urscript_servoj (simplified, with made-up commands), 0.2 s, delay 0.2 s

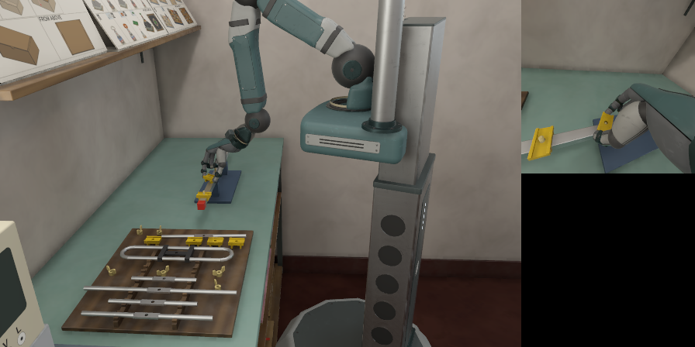R joints -12 48 139 -52 38, 465 118 97, 14 41 -90, 95 -31 1, 22, tips 15 22 124, 15 73 125, 6 45 64. Torso joints 692. Base. Camera -258 1147 623, 43 -82 -39, -89 -46 -3
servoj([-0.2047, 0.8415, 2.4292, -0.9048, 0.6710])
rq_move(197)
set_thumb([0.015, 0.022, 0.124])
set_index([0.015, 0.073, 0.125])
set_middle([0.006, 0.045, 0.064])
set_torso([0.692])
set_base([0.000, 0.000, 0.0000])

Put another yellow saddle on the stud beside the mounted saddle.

servoj([-0.2228, 0.7930, 2.3867, -0.7277, 0.3995])
rq_move(238)
set_thumb([0.016, 0.029, 0.123])
set_index([0.016, 0.065, 0.124])
set_middle([0.006, 0.045, 0.063])
set_base([0.000, 0.000, 0.0006])
